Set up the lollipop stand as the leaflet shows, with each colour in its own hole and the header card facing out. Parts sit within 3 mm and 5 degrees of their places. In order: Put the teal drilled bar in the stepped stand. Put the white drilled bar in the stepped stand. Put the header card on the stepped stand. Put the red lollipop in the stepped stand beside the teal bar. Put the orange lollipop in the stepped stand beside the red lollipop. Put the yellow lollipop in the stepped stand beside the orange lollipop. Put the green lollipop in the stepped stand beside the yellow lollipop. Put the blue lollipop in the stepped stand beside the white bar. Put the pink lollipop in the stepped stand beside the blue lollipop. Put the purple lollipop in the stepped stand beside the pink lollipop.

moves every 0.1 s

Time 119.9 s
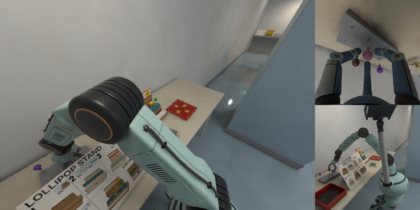C539 R385643311459591511444485419037t500474647i523513646m477513646e480536288

R499503500
hold
hold
Rt500506499i496498500m504498500
hold
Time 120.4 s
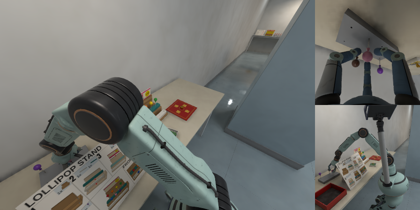C539 R385644311459590512443485419035t500475647i522513646m477513646e479536288

Rt500505500i496497500
Rt500504500i496497500m504498500
Rt500504500i496497500m504498500
Rt500505500i496498500
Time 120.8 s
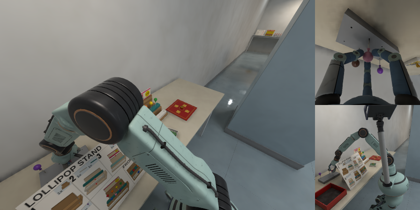C539 R385644311459590512443485419024t500481646i518510647m481511646e479536288

Rt500501499i498499499m502499499
Rt500504497i493496496m507496496
Rt500508495i488493493m512493493
Rt500510496i487492493m513493494
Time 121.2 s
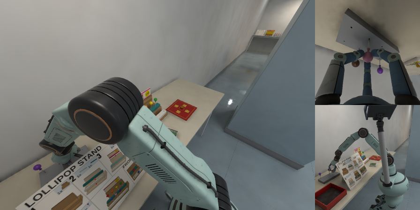C539 R385644311459590512443485419021t500483646i516509646m483509646e479536288

R500499500
R500498500
R500490500i487494494
R500478500m512493494
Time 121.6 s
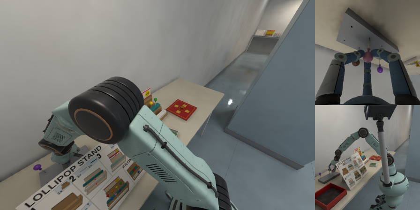C539 R385642311459590512443485419020t500483646i516509646m483510646e480535287

R504466503
R511458509500502500500
R518455515500503500500
R524457518500504500500
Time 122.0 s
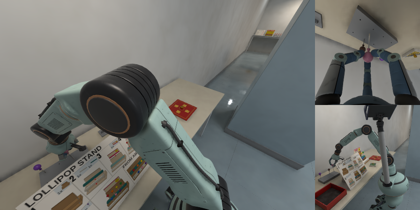C539 R389625315459590513442484420020t500483646i516509646m483510646e490528286

R528460521500505500500
R530462523500505500500
R532465525500506500500
R534470527500506500500
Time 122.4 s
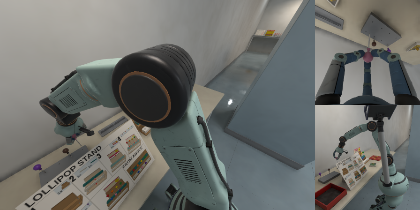C539 R403608325459590516435484425020t500483646i516509646m483510646e504520285

R537474529500505500500
R539480531500505499500
R541487532500506499500
R541493532500506500500
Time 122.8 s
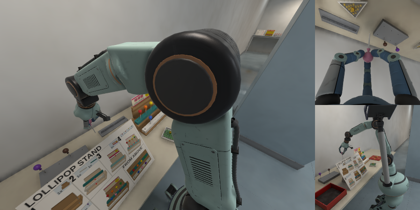C539 R420599338460590519430483431020t500483646i516509646m483510646e515516283

R542495532500505500500
R542496533500505500500
R542497533500505500500
R543497533500505500500
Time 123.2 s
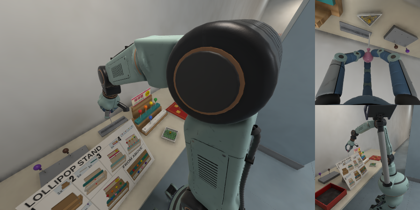C539 R436597351461589521425482436020t500483646i516509646m483510646e522514281

R542497533500505499500
R543497533500506499500
R542499533501506500500
R542501533501505500500
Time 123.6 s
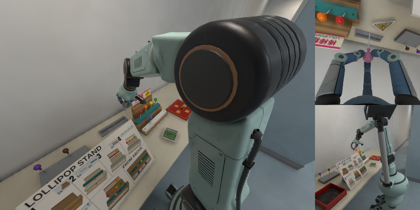C539 R455596365462589524421482442020t500483646i516509646m483510646e524514281

R542506533500506500500
R541513532500506500500
R539521530500506499500
R536526527500506499500
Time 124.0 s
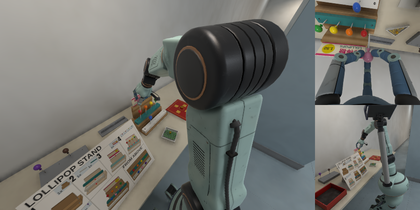C539 R476602382464589527416481450020t500483646i516509646m483510646e523515287

R533532526500505500500
R532537524500505500500
R529537522501505500500
R525537519501505500500
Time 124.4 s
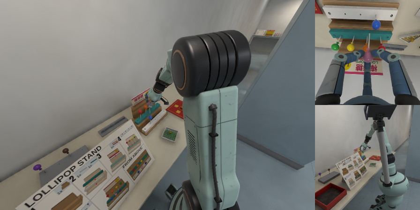C539 R490617393465589529413480456020t500483646i516509646m483510646e523519299

R518534514500504499500
R510528507
R504519502501501500500
hold
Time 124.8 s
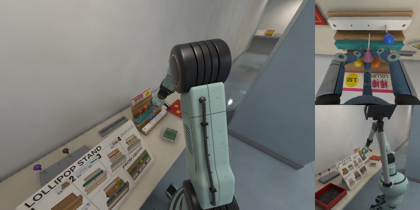C539 R495629397466589530411480459020t500483646i516509646m483510646e523523307

hold
hold
hold
R500501500
R501503499
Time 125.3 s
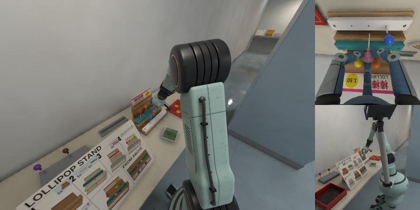C539 R495630397466589531411481459020t500483646i516509646m483510646e523523307

R502505498501500500500
R503505498
R503505499501500500500
R503505499
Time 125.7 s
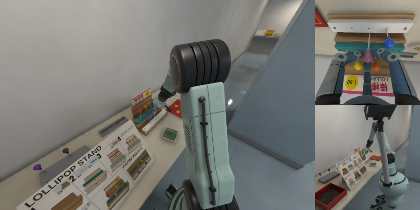C539 R496632396466589532411481459020t500483646i516509646m483510646e523523307

R502505498501500499500
R502505498
R502505499501500500500
R502505499
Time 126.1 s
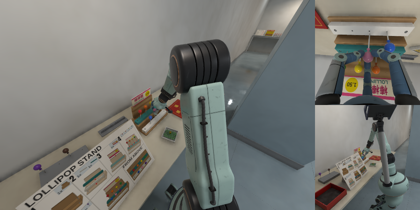C539 R497634395467588533411482458020t500483646i516509646m483510646e523523308

R502505499
R501505499
R500504500
R500503500
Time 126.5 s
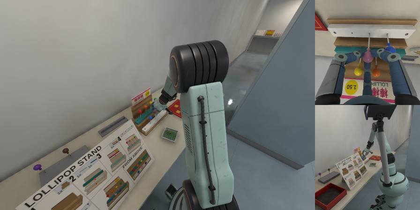C539 R497636395467588533411482458020t500483646i516509646m483510646e523524309

R500503500501500500500
R500504500
R500505500
R500505500
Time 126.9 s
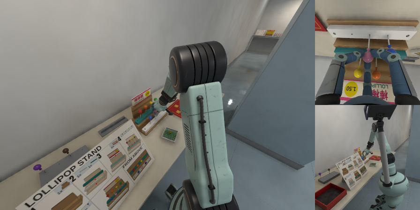C539 R498638395467588534411482458020t500483646i516509646m483510646e523524310

R501505501499500499500
R501506501
R501505501
R501504500
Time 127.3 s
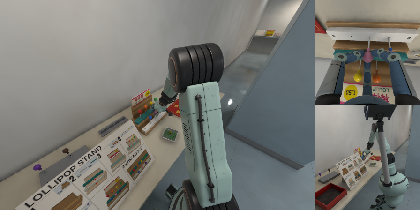C539 R498640395467589533411483458020t500483646i516509646m483509646e523525311

R501503500
hold
hold
Rt500509496m513494494
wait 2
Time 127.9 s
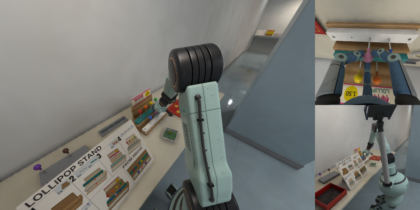C539 R498641395467588533411483458020t500483646i516509646m483510646e523525312

R499500500500500499500
hold
R500499501499500499500
hold
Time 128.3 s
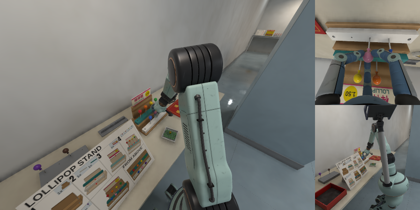C539 R498641396468589533411483459020t500483646i516509646m483510646e522525312

R500500500
R500501500
R500501500
hold
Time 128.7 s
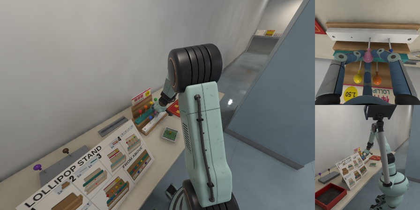C539 R498641396468589532411483459020t500483646i516509646m483510646e522526312

hold
Rt500505498i494497497m507497497
Rt500500499i499500500m501500500
Rt500498500i502501500m498501500
Rt500496500i503502500m497502500
Rt500492500i506503500m495503500
Rm494503500
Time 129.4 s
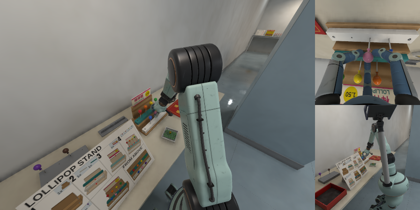C539 R498641396469589532410484459027t500480646i518511646m480511646e522526312

Rm498501500
hold
R502494498t500499501
R505483494
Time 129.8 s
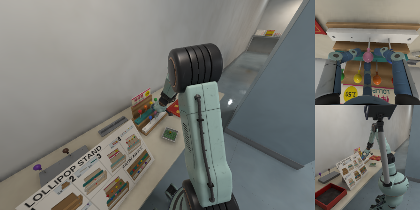C539 R498640395469589532410484459036t500474646i523513646m477513646e523525311

R499473489500499499500
R485467486500496499500m500500501
R471468487501494500500
R461473489501493500500
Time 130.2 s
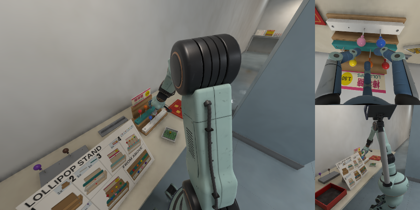C539 R494628391468589532412485455037t500473647i523513646m477513647e522520300

R456477489501492499500
R455479489501492499500
R455480488501492500500
R455483486501492500500
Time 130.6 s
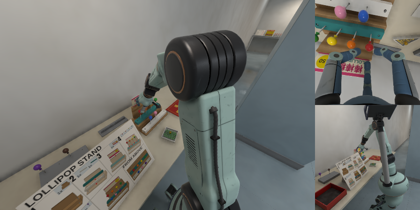C539 R475618385466589530417487445037t500473647i523513646m477513647e520518295

R453486483501492500500
R453490480501491500500
R455494478501491500500
R455497476501492500500
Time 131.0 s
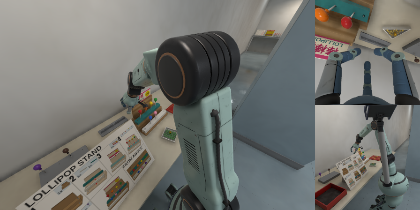C539 R452612376463589527426489434037t500473647i523513646m477513647e516518293

R456501474501492500500
R457503473501492500500
R457504473501492500500
R457504473501492500500
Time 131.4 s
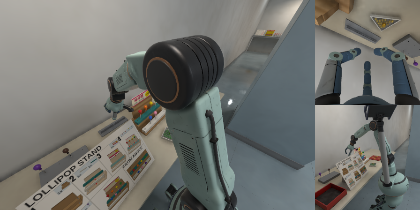C539 R435613365461589524433491426037t500473647i523513646m477513647e511520292

R457504473501492500500
R458504472500492500500
R458504472500492501500
R458504473501492500500
